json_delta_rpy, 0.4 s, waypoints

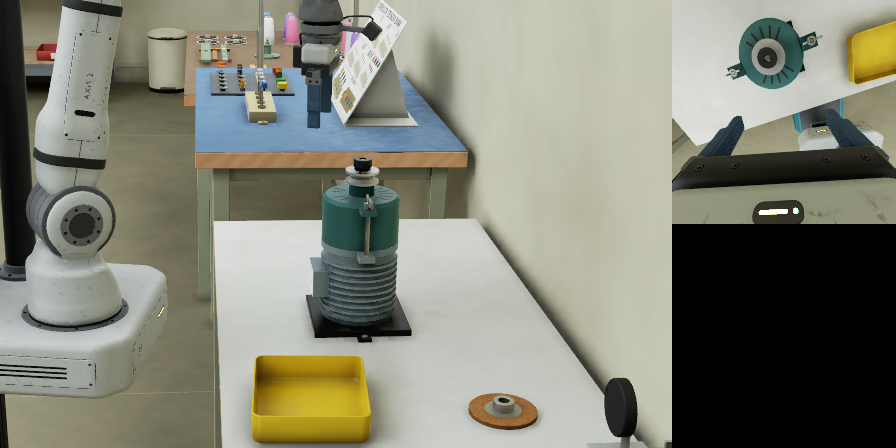R 422 236 1098, 0 0 -100, -9 -100 0, 107. Base. Camera 558 -1609 1531, -5 95 -32, 100 6 3

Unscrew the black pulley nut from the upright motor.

{"arm": {"position": {"x": 26.6, "y": 3.1, "z": -10.0}, "rotation": {"roll": 0.1, "pitch": 0.3, "yaw": -43.2}, "grip": 0.46}, "base": {"forward": -0.1, "left": 0.0, "turn_left": 0.0}}
